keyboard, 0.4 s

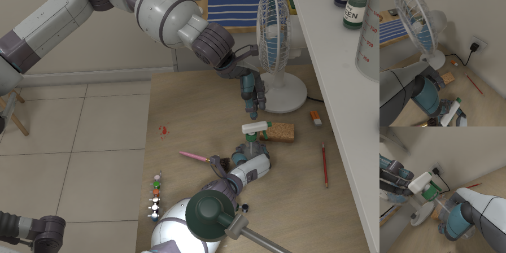R 107 1002 802, -5 37 93, 100 0 5, 4, tips 20 42 151, 30 68 151, 6 65 153. L 125 851 821, 25 85 -47, -35 -38 -86, 44, tips 21 -26 153, 30 -90 155, 6 -90 154. Camera 1062, -6 74 67, 100 7 0

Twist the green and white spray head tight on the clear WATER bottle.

R> x4 L> a5 r10 s18 i8 q13 j17 middle -1 0 0
